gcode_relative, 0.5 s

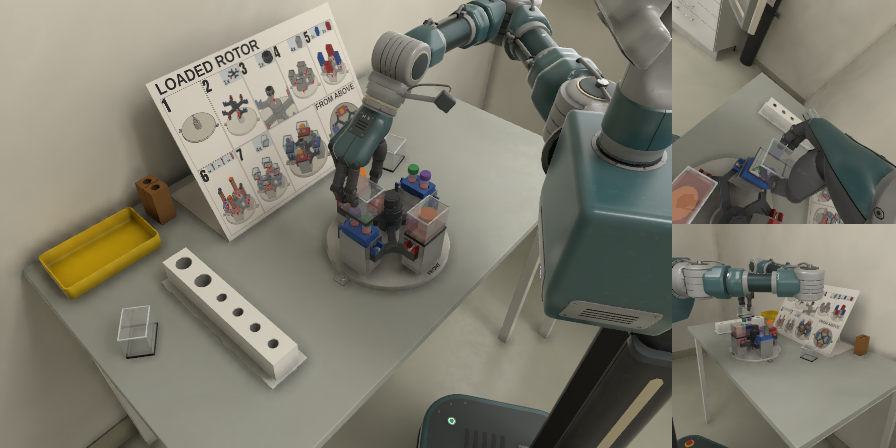R 381 -121 980, 0 1 -100, 50 86 0, 41, tips 15 19 124, 23 75 125, 6 75 125, -10 43 56, -22 42 51. Base. Camera 263 551 1583, 17 -69 -71, -97 -23 -1

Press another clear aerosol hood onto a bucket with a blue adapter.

G91 G1 X-0.2 Y-0.8 Z-27.0 A-0.4 B-0.1 C-0.5 S25.8
